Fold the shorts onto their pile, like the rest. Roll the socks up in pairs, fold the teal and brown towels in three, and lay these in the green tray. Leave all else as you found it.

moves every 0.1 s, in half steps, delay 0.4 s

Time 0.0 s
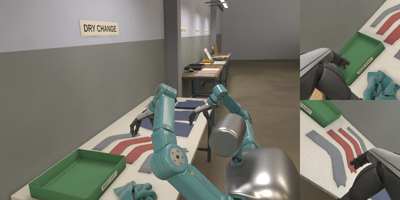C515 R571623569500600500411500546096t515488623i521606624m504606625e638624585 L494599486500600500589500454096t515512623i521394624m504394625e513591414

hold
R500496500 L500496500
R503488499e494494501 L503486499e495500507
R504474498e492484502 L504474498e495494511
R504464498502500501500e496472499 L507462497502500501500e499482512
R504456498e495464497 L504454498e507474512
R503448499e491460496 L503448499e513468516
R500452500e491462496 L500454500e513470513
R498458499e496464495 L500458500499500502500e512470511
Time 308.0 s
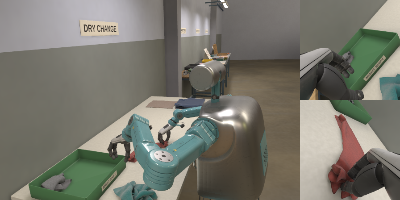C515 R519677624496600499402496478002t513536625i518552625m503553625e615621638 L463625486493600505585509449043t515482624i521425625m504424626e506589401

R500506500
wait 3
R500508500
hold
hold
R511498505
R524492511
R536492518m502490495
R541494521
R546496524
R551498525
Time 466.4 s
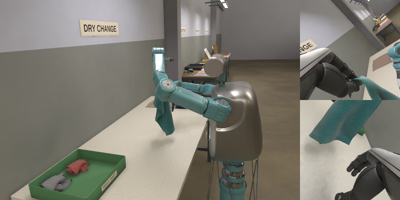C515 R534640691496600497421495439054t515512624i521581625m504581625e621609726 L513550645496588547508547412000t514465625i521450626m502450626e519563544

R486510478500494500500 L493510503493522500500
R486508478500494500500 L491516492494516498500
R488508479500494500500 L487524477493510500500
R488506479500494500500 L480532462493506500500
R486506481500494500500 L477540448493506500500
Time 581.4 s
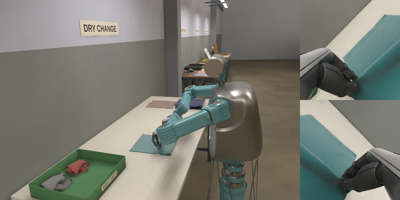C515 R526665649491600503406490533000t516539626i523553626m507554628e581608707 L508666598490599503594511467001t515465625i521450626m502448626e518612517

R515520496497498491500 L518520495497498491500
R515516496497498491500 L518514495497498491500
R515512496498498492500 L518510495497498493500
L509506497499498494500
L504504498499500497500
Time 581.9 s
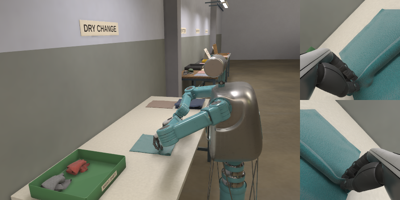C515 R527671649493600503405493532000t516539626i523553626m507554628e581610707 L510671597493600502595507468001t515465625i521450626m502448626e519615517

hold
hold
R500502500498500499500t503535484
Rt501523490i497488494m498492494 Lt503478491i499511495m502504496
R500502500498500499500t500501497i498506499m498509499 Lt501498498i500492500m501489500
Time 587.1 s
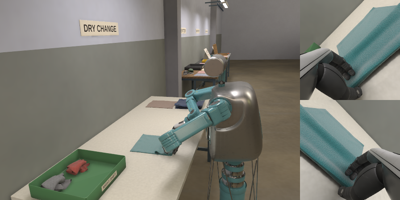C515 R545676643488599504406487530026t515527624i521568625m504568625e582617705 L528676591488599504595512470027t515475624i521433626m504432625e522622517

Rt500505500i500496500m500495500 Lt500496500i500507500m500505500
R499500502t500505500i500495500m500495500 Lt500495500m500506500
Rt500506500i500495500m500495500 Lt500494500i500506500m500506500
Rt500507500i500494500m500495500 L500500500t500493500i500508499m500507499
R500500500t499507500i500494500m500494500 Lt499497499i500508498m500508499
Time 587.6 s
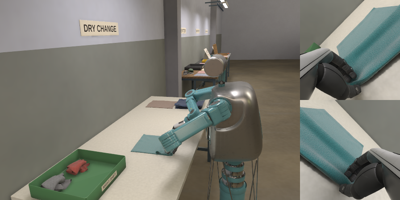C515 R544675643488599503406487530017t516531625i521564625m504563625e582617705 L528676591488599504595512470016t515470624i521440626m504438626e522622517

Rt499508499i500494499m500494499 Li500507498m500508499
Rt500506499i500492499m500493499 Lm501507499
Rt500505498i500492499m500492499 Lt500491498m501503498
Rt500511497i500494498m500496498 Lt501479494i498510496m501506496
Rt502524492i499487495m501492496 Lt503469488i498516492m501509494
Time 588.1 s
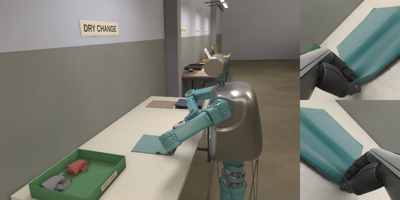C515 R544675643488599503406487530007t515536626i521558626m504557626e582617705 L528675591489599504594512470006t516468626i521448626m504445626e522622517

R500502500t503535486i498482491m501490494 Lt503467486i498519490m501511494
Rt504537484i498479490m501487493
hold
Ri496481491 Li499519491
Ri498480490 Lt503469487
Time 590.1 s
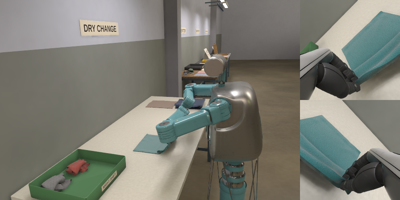C515 R541656644506600498405506531002t515537626i521554626m505555627e581602708 L524656592506600498595494470001t516467625i521451625m506449625e517608517

R464438514503500507500e502462501 L462438513503500507500
R463438516501502506500e501462498 L461438514503502507500
R461438514501502506500e501466498 L460438516503502507500
R459438513503500509500 L458438515503500509500
R461438514504500512500 L458438515504500512500
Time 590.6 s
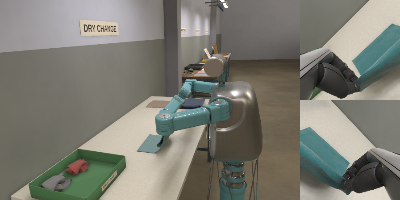C515 R534640647504600499405504531002t515537626i521554626m505555627e581593709 L516640595505600498595495469001t516467625i521451625m506449625e516599518

R461438514504500512500 L458438515504502512500
R458440515504502512500 L457440517504502512500
R458442515505502513500 L454442517505500513500e500470510
R457442517505502513500 L454444517505500513500
R457442517504500512500 L455444515504502512500
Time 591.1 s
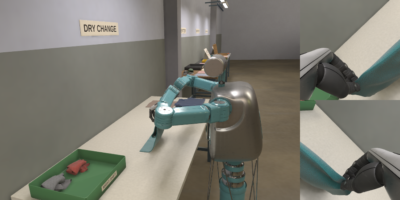C515 R523623651497600501405497532002t515538626i521554626m505555627e581584708 L505623599497600501595503468001t516466625i521451625m506449625e515591520

R458444515504500512500e498472489 L457444517504502512500
R458446515504502512500 L455446515504500512500
R458448515504502512500 L457448517504500512500t503469487
R460450516504500512500 L457450517504502512500
R461452514505500511500 L458452515505502511500
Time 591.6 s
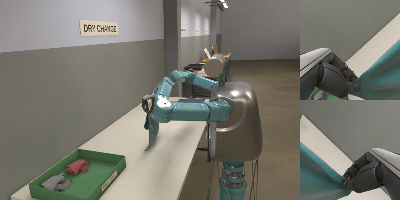C515 R511607655486599505407486533002t515538626i521555626m505555627e580578706 L493608604486599505593515467001t516466625i521451625m506449625e515584523

R461456514505502511500 L458454515505502511500e502482511
R461458514505502511500 L459456513505500511500e503480509
R464460514503500509500 L464460514503500509500
R467462513503500509500 L464464514503500509500
R468464512503500509500 L465466512503502509500
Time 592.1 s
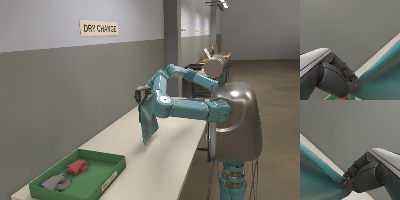C515 R500594659477597509409475533002t515538626i521555626m505555627e579572702 L481594608477597508591525467001t516466625i521451625m506449625e515580527

R469466510502502508500 L468466512503502509500
R470470511502502508500 L470470511503500507500
R474474509503500507500 L476474510503500507500i498520490
R485484507 L484484506
R496494502
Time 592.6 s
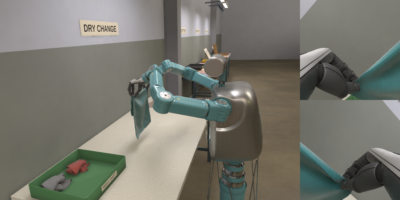C515 R490583663469594512411467532002t515538626i521555626m505555627e577569699 L471583612469594511588533467001t516466625i521450625m506449626e515575531

hold
hold
hold
hold
hold
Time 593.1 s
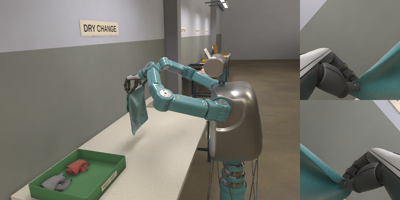C515 R485578665466593513413463532002t515539626i521555626m505555627e575567696 L465578614465593513587537468001t516466625i521450625m506449626e516574534

hold
hold
hold
hold
hold
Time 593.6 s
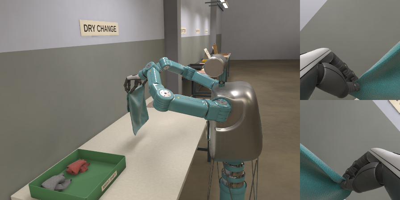C515 R485578665465593513413463532002t515539626i521555626m505555627e575567696 L465578614465593513587537468001t516466625i521450625m506449626e516574534

hold
hold
hold
hold
hold
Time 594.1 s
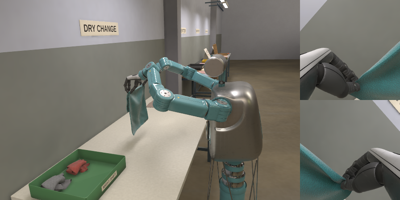C515 R485578665465593513413463532002t515539626i522555626m505555627e575567696 L465578614465593513587537468001t516466625i521450625m506449626e516574534

hold
hold
hold
hold
hold
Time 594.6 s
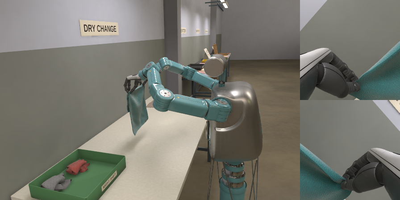C515 R485578665465593513413463532002t515539626i521555626m505555627e575567696 L465578614465593513587537468001t516466625i521450625m506449626e516574534

hold
hold
hold
hold
hold
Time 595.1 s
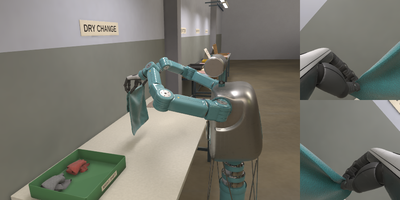C515 R485578665465593513413463532002t515539626i522555626m505555627e575567696 L465578614465593513587537468001t516466625i521450625m506449626e516574534

hold
hold
hold
hold
hold
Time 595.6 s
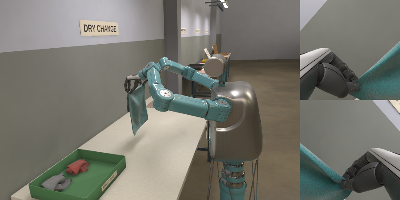C515 R485578665465593513413463532002t515539626i521555626m505555627e575567696 L465578614465593513587537468001t516466625i521450625m506449626e516574534

hold
hold
hold
hold
hold
hold
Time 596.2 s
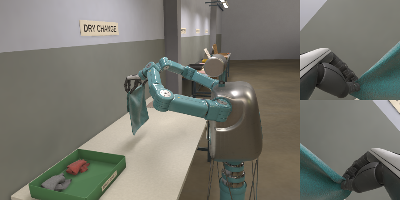C515 R485578665465593513413463532002t515539626i522555626m505555627e575567696 L465578614465593513587537468001t516466625i521450625m506449626e516574534

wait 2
B500502500
B501508500
B501516500
B502524500
B503531500
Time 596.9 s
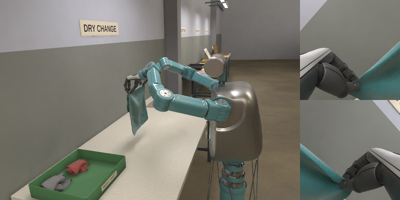C515 R485578665465593513413463532002t515539626i521555626m505555627e575567696 L465578614465593513587537468001t516466625i521450625m506449626e516574534

B504539500
B504545500
B504551500
B505556500
B505561500
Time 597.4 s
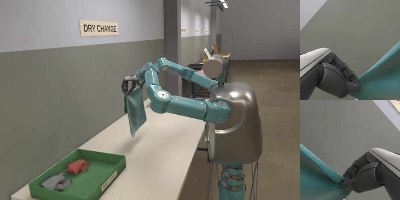C515 R481578656465593513413463532002t515539626i522555626m505555627e571567687 L461578605465593513587537468001t516466625i521450625m506449626e511574525

B506565500
B506567500
B506569500
R500500500 B506570500
B506570500
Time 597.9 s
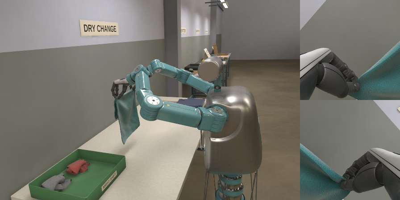C515 R468578630465593513413463532002t515539626i522555626m505555627e559567661 L449578579465593513587537468001t516466625i521450625m506449626e499574499

B506568500
B506566500
B506564500
B505560500
B505555500
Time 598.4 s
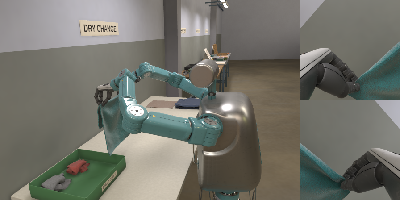C515 R451578595465593513413463532002t515539626i522555626m505555627e542567627 L432578545465593513587537468001t516466625i521450625m506449626e482574465

B504549500
B504543500
B503537500
B503530500
B502522500
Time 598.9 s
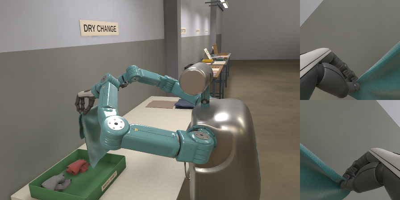C515 R436578564465593513413463532002t515539626i522555626m505555627e527567596 L417578513465593513587537468001t516466625i521450625m506449626e467574434

B501514500
hold
hold
hold
hold
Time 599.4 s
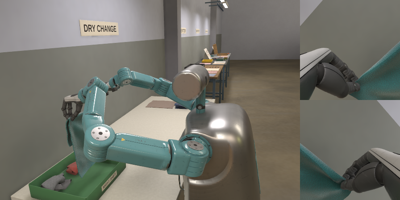C515 R428578547465593513413463532002t515539626i522555626m505555627e519567579 L409578496465593513587537468001t516466625i521450625m506449626e459574417

hold
hold
hold
hold
hold
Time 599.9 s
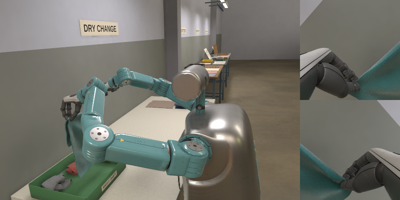C515 R428578547465593513413463532002t515539626i522555626m505555627e518567578 L408578496465593513587537468001t516466625i521450625m506449626e459574416

hold
hold
hold
hold
hold
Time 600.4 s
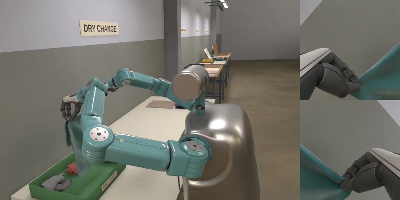C515 R428578547465593513413463532002t515539626i522555626m505555627e518567578 L408578496465593513587537468001t516466625i521450625m506449626e458574416

hold
hold
hold
hold
hold
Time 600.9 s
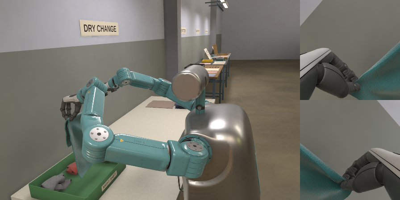C515 R428578547465593513413463532002t515539626i522555626m505555627e518567578 L408578496465593513587537468001t516466625i521450625m506449626e458574416

hold
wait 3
R489504505 L489504505
R477508509501500503500 L477508509501500503500
R470514511 L470514511
R468516512502500504500 L468516512502500504500
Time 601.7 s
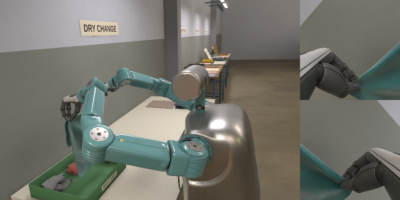C515 R428578547465593513413463532002t515539626i522555626m505555627e518567578 L408578496465593513587537468001t516466625i521450625m506449626e458574416

R467520513502500504500 L468520512502500504500
R467522513501500506500 L465522512502500504500
R465526512501500506500 L467524513502500504500
R468528512 L468528512501500506500
R470530511501500503500 L470530511
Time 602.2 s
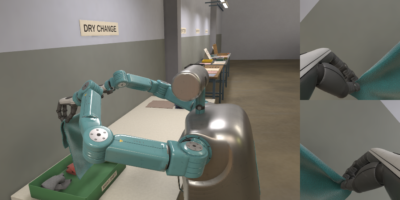C515 R421581549464592514414461532002t515539626i522555626m505556627e516570576 L402581498463592514586539468001t516466625i521450625m506449626e458576418

R473532511501500503500 L473532511
R474536509 L476534510
R477536509 L478536507
R481536506e495512497 L479538505
R484536506 L484536506
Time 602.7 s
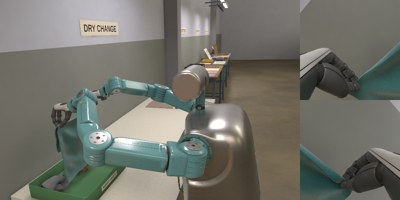C515 R413588552461591514415458532002t515539626i522555626m505556627e513575575 L393588501461591514585542468001t516466625i521450625m506449626e457580422

R487532505 L489532505
R491528503 L491528503
R496516502 L493516503
hold
hold
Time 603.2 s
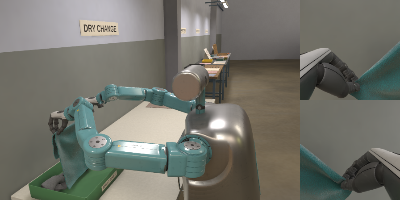C515 R407598554461591515415458532002t515539626i522555626m505556627e511579573 L388598503460591514585542468001t516466625i521450625m506449626e456585424

L501500498
Le501494496
hold
hold
hold
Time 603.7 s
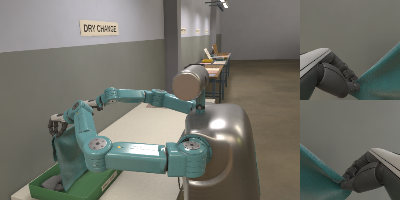C515 R406601555461591515415458532002t515539626i522555626m505556627e511581573 L387600504460591514585542468001t516466625i521450625m506449626e456587424

L500500500
hold
L501498503
hold
hold
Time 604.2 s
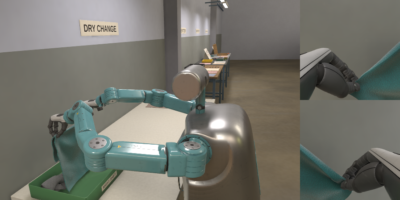C515 R406601555461591515415458532002t515539626i522555626m505556627e511581573 L387601504460591515585542468001t516466625i521450625m506449626e456586424

hold
hold
hold
hold
hold
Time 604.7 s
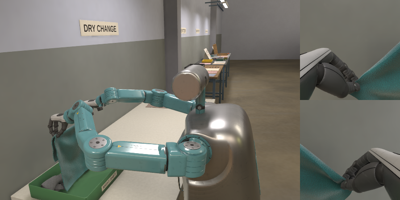C515 R406601555461591515415458532002t515539626i522555626m505556627e511581573 L387600504460591514585542468001t516466625i521450625m506449626e456586424

hold
hold
R501512491 L501514491
R504526483 L504526483500502500500
R511530481 L512530482501502498500
R522524486499502497500 L523524484
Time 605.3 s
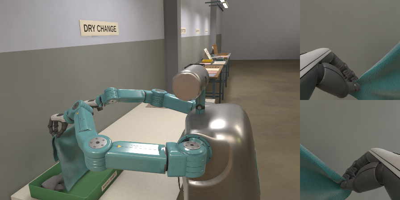C515 R406601555461591515415458532002t515539626i522555626m505556627e511581573 L387600504460591515585542468001t516466625i521450625m506449626e456586424

R539518486499502494500 L539520483499500494500
R548516482497500493500 L550516481497500493500
R552518480497500493500e516496523 L552518480496500492500
R551522482497500491500 L551522482497500491500
R547526484496500488500 L547526484496500488500e502500480
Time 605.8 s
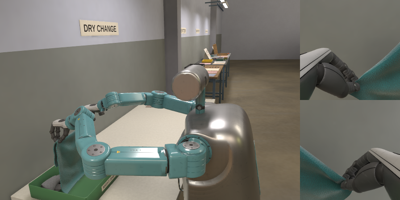C515 R410606551462591515415459533002t515539626i522555626m505556627e511584574 L391606500461591515585542468001t516466625i521450625m506449626e456590419

R543528486496500488500 L543528483495500487500e502498482
R540530488496500488500 L538530487493500488500
R535530488495500489500 L536530490495500489500
R528530490495500489500 L530530492497500491500
R523526494497500491500 L523526494498500492500
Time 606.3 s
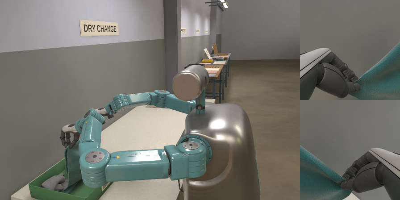C515 R422611547468594512412465533002t515539626i521555626m505556627e515584580 L403612496468594513588535467001t516466625i521450625m506449626e456592411

R514516497 L512516496
L506504499499500497500
L500500500498500499500
hold
L500500500
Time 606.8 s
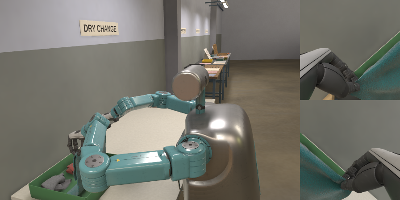C515 R432620544477597509409475534002t515538626i521555626m505555627e517587583 L412620493477597510591525466001t516466625i521451625m506449625e457594408

hold
hold
hold
hold
hold
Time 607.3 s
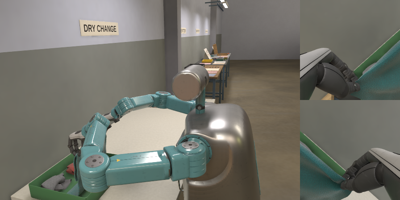C515 R432620544477597509409476534002t515538626i521555626m505555627e517587583 L413620493477597509591524466001t516466625i521451625m506449625e457594408

hold
hold
hold
R507506497499500497500 L507506497499500497500
R515514496497500493500 L515514496499500494500
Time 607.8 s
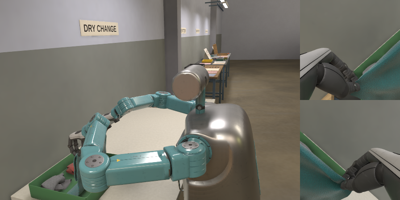C515 R432620544477597509409475534002t515538626i521555626m505555627e517587583 L413620493477597509591524466001t516466625i521451625m506449625e457594408

R521522495496500492500 L521522495497500493500
R523524494496500492500 L522524496496500492500
R523528494497500491500 L523528494494500491500
R523530494497500491500 L523530494495500489500
R523532494498500489500 L523532494495500489500m499510495
R523534494496500488500e504506505 L523534494495500489500e501506496
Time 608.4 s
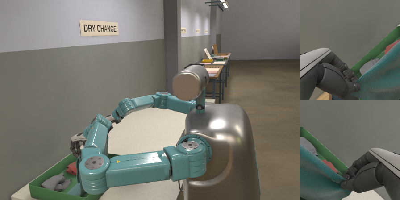C515 R435623543481598507409479535002t515538626i521555626m505555627e518588584 L415623492480598508591521465001t516466625i521451625m506449625e457595408

R523536494495500489500 L525538493495500489500e501506496
R523536494497500491500 L523538494497500491500
R521538495497500491500 L519538494497500491500
R514536497497500491500 L512534496497500491500
R502532501496500492500 L502532501496500492500
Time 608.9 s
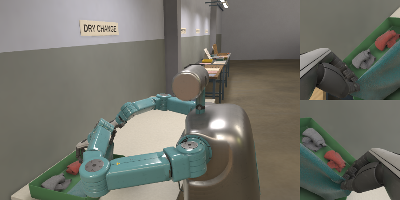C515 R442632541490599504407490535002t515538626i521555626m505555627e519591585 L423632490490599503593511465001t515466625i521451625m505449625e457597407

R491528506497500493500 L493528507497500493500m500510495
R484524509499500494500 L483522510499500494500
R480518511 L480518511t503468486
R485510507498500499500 L487510505
L494504501
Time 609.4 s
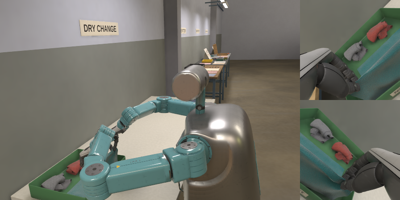C515 R445641540498600500407498535002t515538626i521555626m505555627e519595586 L426641489498600500593502465001t515466625i521451625m505450625e457601407

L500500500500500500500
L500500500
hold
hold
hold
